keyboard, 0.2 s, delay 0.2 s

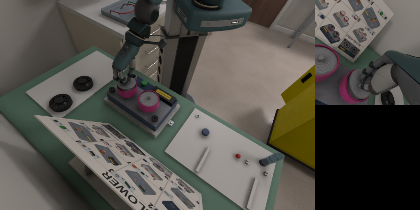R -91 419 409, -1 100 1, -71 0 -71, 3, tips 16 37 124, 24 53 125, 6 55 126. Base. Camera 563, 5 81 58, 100 -6 0

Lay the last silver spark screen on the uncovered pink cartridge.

> f5 x2
